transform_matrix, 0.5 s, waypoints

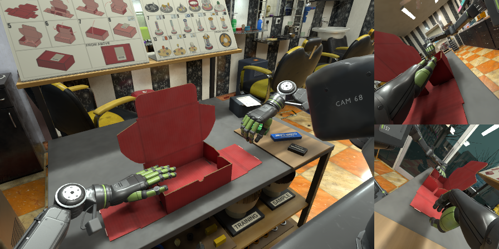R 484 -283 917, -2 34 -94, -3 94 34, 23, tips 15 28 124, 21 66 125, 4 66 125, -13 65 121, -28 68 110. L 445 136 866, -6 -54 -84, -12 84 -53, 30, tips 56 -103 74, 27 -143 97, 5 -154 102, -17 -145 97, -40 -125 83. Base. Camera 11 252 1366, 77 -41 -49, -49 -87 -3
right matrix: -0.999 -0.033 -0.018 0.484 -0.037 0.940 0.339 -0.283 0.006 0.340 -0.941 0.917; gripper: 0.023; thumb: 0.015 0.028 0.124; index: 0.021 0.066 0.125; middle: 0.004 0.066 0.125; ring: -0.013 0.065 0.121; little: -0.028 0.068 0.110
left matrix: -0.991 -0.121 -0.056 0.445 -0.072 0.837 -0.542 0.136 0.113 -0.533 -0.839 0.866; gripper: 0.030; thumb: 0.056 -0.103 0.074; index: 0.027 -0.143 0.097; middle: 0.005 -0.154 0.102; ring: -0.017 -0.145 0.097; little: -0.040 -0.125 0.083
base: 0.000 0.000 0.000

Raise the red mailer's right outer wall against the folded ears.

right matrix: -0.999 -0.033 -0.020 0.486 -0.038 0.930 0.366 -0.200 0.007 0.366 -0.931 0.909; index: 0.021 0.067 0.125; ring: -0.013 0.066 0.121; little: -0.027 0.067 0.110
left matrix: -0.988 -0.131 -0.081 0.442 -0.068 0.844 -0.533 0.136 0.138 -0.521 -0.842 0.855; gripper: 0.032; thumb: 0.058 -0.101 0.076; middle: 0.004 -0.154 0.101; ring: -0.017 -0.144 0.097; little: -0.040 -0.120 0.088
